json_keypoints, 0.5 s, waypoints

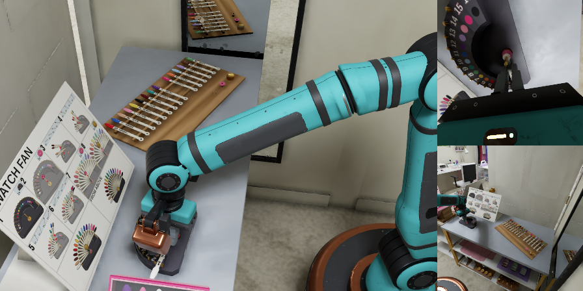R 689 5 805, 1 1 -100, -89 46 0, 8. Camera 697 738 1729, -11 -74 -66, -99 12 3
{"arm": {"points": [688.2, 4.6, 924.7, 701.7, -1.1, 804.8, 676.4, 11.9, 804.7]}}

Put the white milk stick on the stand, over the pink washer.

{"arm": {"points": [688.0, 5.2, 916.1, 697.5, 0.5, 796.2, 679.5, 9.8, 796.1]}}
